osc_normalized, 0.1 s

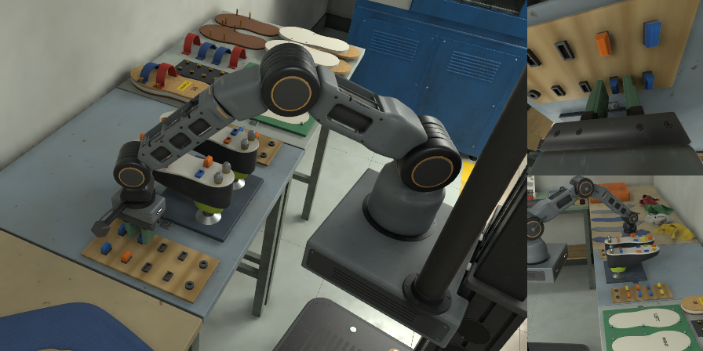R 503 324 35, -1 0 -100, 98 19 -1, 26. Base. Camera -41 811 830, 36 -67 -65, -83 -55 10

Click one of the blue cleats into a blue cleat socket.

[0.001, -0.002, -0.010, -0.001, 0.001, 0.014, 1.00, 0.000, 0.000, 0.000]
